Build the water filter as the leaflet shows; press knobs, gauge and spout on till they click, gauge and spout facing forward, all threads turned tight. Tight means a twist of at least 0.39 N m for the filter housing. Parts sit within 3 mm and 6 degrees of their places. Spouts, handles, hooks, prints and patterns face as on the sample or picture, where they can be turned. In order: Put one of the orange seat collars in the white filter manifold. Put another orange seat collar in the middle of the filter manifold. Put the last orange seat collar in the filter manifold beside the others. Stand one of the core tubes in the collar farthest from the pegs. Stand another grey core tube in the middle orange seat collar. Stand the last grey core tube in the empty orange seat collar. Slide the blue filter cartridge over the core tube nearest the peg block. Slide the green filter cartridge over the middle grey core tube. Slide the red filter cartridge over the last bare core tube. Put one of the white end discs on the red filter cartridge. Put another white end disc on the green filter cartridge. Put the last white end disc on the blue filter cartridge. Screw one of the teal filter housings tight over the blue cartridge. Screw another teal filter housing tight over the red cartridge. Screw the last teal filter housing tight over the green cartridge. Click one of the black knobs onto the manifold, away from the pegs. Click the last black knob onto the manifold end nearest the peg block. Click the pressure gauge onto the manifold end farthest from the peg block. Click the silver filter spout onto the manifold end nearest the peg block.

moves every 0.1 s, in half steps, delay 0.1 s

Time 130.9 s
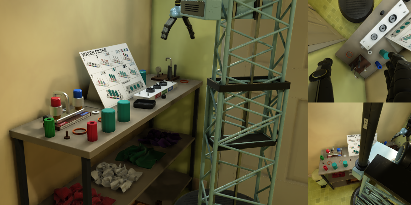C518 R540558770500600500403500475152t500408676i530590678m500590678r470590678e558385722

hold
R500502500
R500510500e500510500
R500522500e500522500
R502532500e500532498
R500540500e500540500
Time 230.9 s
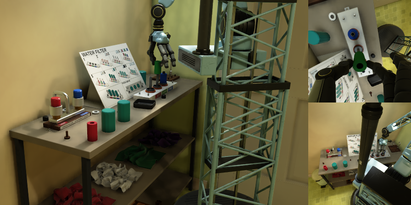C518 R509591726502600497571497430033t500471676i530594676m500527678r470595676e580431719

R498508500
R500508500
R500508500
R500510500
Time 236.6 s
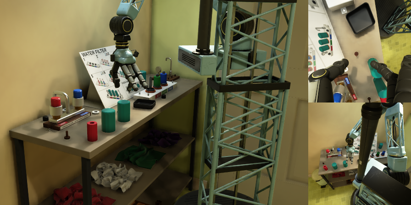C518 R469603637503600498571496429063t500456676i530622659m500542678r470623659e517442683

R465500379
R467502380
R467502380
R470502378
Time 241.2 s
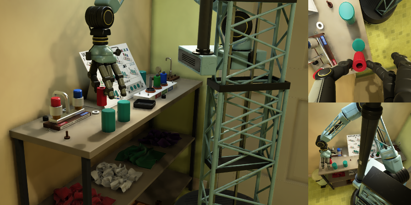C518 R454589577502600497571496429033t500470675i530597675m500526678r470600674e502448650

R541474619
R541480619r500497501
R541486621
R541492621
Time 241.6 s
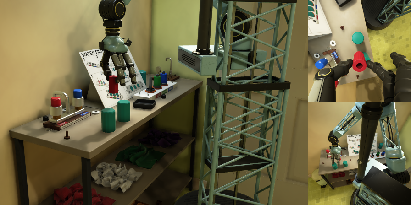C518 R462584598502600497571496429033t500470675i530595676m500526678r470597676e516437666

R541496621
R541498621
R541500619
R541500619
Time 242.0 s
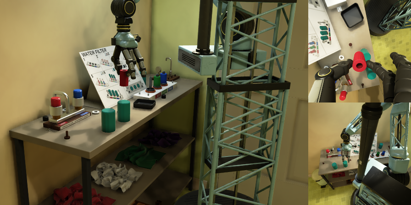C518 R472583627502600497571496429033t500470675i530595676m500526678r470595676e530430679

R541502619
R541502621
R541502619
R541502619
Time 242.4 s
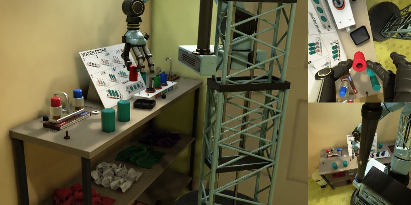C518 R481583653502600496571496429033t500470675i530595676m500526678r470595676e544426691

R541502619
R539502621
R539502619
R539502615
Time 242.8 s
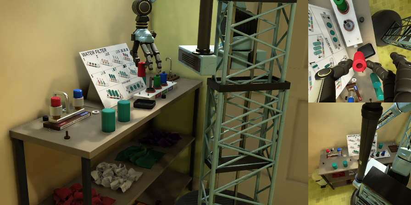C518 R490584679502600496571496429033t500470675i530595676m500526678r470595676e558425701

R536504605
R532510594
R526516575
R519520559
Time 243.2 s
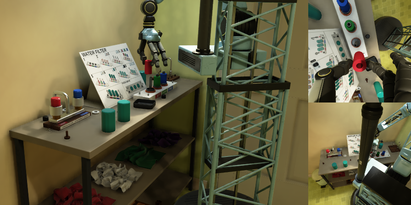C518 R497586700502600496571496429033t500470675i530595676m500526678r470595676e569427709

R512522536
R506522519
R501514506
R502506502
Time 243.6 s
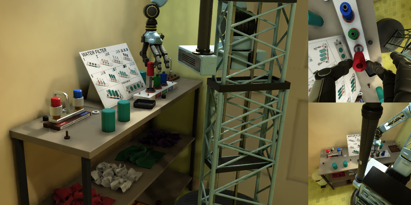C518 R500590707502600496571496429033t500470675i530595676m500526678r470595676e570430714

hold
hold
hold
R500502500502500500500
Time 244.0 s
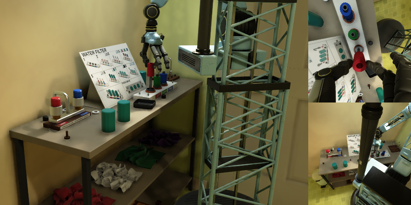C518 R500591707502600497571496429033t500470675i530595676m500526678r470595676e570430714

R500506500504500498500
R500508498506500499500
R500508498
R502508500
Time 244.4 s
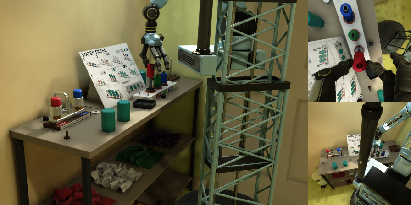C518 R500592707503600500571498429033t500470675i530595676m500526678r470595676e568430713

R502508502
R500508500
R500508500
R500506500
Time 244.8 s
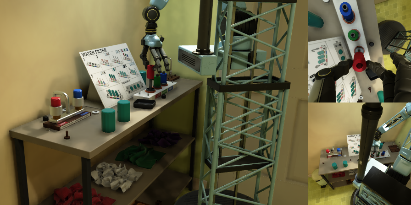C518 R500594707503600500571498429033t500470675i530595676m500526678r470595676e566430713

hold
R500500500
hold
hold
R500510500
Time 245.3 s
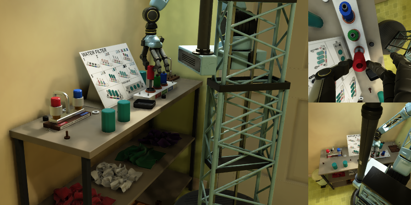C518 R500594707503600500571498429033t500470675i530595676m500526678r470595676e565431714

R500522500
R500532500
R500538500
R500544500
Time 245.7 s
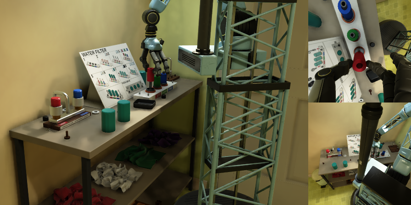C518 R500599707503600500571498429033t500470675i530595676m500526678r470595676e562433715

R500546500
R500544500e463522506
R502540500e465520504
R502534500e471518505
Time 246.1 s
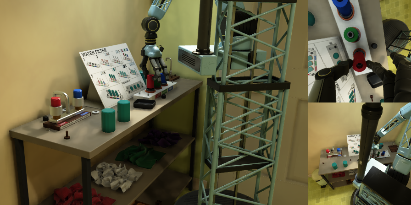C518 R500608707503600500571498429033t500470676i530595676m500526678r470595676e555438718

R500526500e477514503
Re488508501
R500504498
hold
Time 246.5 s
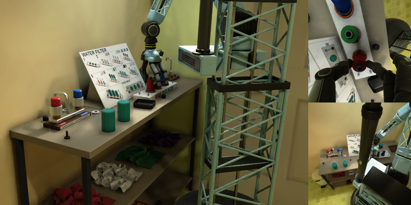C518 R500613707503600500570498429033t500470676i530595676m500526677r470595676e551441719

hold
R502502500t500509498m500487497
Rt500503499m500495499
R500500500t500499500m500501500
hold
Rt500499500
Rt500499500m500500499
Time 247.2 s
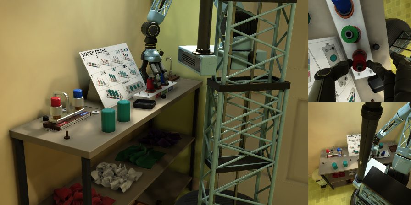C518 R500613707503600500570498429036t500469676i530595676m500528678r470595676e551441719

Rt500497500m500502500
Rt500493500i500510495m500508500r500510495
Rt500491500i500517491m500510500r500519489
Rt500494500i500517490m500507500r500520488
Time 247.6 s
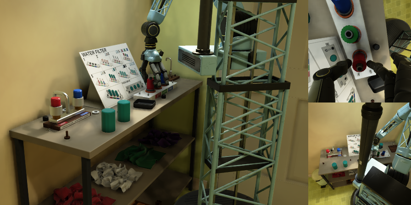C518 R500613707503600500571498429045t500464676i530600674m500533678r470600674e551441719

Ri500516489r500518488
R502484500i500513490r500511492
R502456500i500510493r500508494
R502450500i500506495
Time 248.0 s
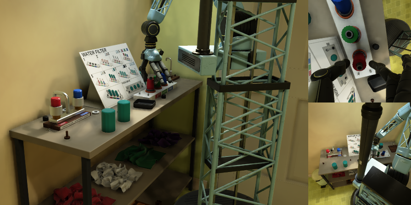C518 R500611707503600500571498429054t500460676i530620661m500537678r470621660e552441719

R500472500i500503497r500503497
hold
hold
hold
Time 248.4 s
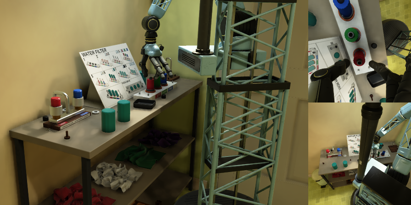C518 R500606707503600500571498429054t500460676i530624657m500537678r470624657e557437717

Rt500497501m500503501
Rt500485505m500516504
Rt500466505m500534504
Rt500454499m500543500
